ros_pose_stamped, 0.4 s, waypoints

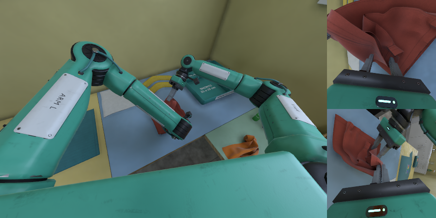R 538 -102 140, -50 54 -68, -47 49 73, 3. L 468 -62 41, 67 23 -70, -67 -23 -71, 47. Base. Head -8 52. Camera 130 -12 586, 61 -8 -79, -14 -99 0
right_pose: {position: {x: 0.5377, y: -0.1021, z: 0.1402}, orientation: {x: 0.339, y: -0.852, z: -0.373, w: 0.143}}
right_gripper: {position: 0.0033}
left_pose: {position: {x: 0.4676, y: -0.0624, z: 0.0406}, orientation: {x: -0.752, y: 0.536, z: -0.223, w: 0.312}}
left_gripper: {position: 0.0468}
base: {forward: 0.0000, left: 0.0000, turn_left: 0.000}
head: {pan: -0.138, tilt: 0.907}

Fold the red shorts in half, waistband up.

right_pose: {position: {x: 0.5377, y: -0.1021, z: 0.1403}, orientation: {x: 0.339, y: -0.852, z: -0.373, w: 0.143}}
right_gripper: {position: 0.0061}
left_pose: {position: {x: 0.4699, y: -0.0620, z: 0.0465}, orientation: {x: -0.749, y: 0.538, z: -0.228, w: 0.313}}
left_gripper: {position: 0.0576}
base: {forward: 0.0001, left: -0.0002, turn_left: 0.000}
